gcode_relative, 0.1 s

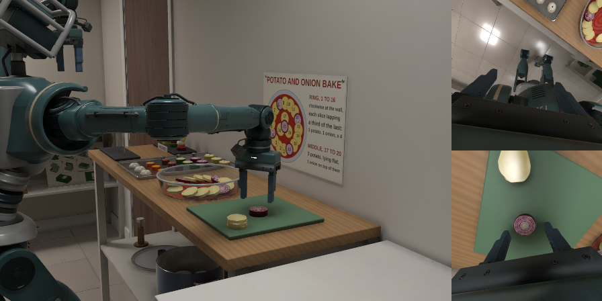R 414 -521 63, -1 1 -100, -30 95 1, 66. L 252 142 389, 0 0 -100, 0 -100 0, 110. Base. Camera -504 -1318 420, 70 69 -19, 70 -71 0

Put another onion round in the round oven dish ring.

T1 G91 G1 X1.1 Y0.0 Z-1.0
